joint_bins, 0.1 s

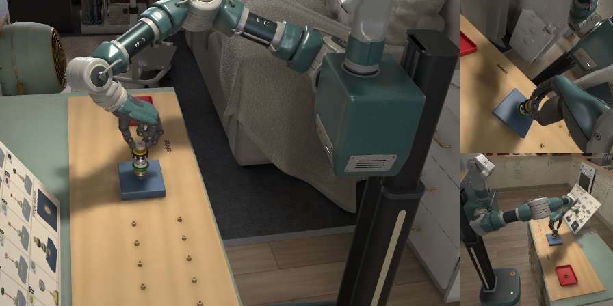R joints 112 12 -121 68 -41 108 31, 512 -55 129, 0 0 -100, -96 -28 0, 16, tips 15 31 124, 24 61 125, 7 63 125, -10 43 56, -22 42 51. Torso joints 635. Base. Camera 503 1054 894, -14 -80 -58, -99 13 7

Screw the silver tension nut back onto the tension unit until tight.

129 138 127 133 141 111 161 3 128 128 128 128 128 128 128 128 128 128 128 128 128 128 128 128 128 128 128
